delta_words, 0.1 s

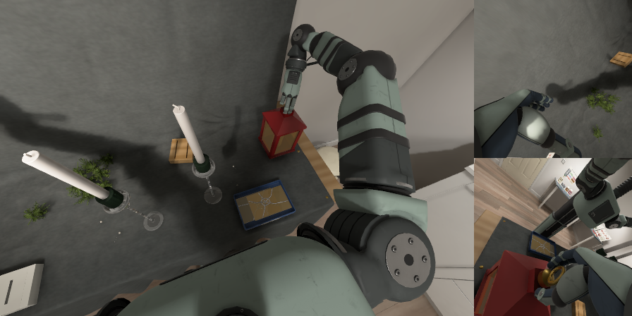R 183 450 485, 0 100 -1, -28 -1 -96, 38, tips 13 14 104, 20 65 105, 6 65 105, -9 34 56. L -643 166 86, 0 100 0, 15 0 -99, 81, tips 13 10 103, 18 -89 104, 3 -90 105, -11 -90 102. Base. Head -20 59. Camera 686, 0 86 51, 100 0 0

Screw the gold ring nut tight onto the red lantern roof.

R right 0 tipaway 0 close 4t500503500i500497500m500498500r500500500 L right 0 tipaway 0t500500500 B500500500
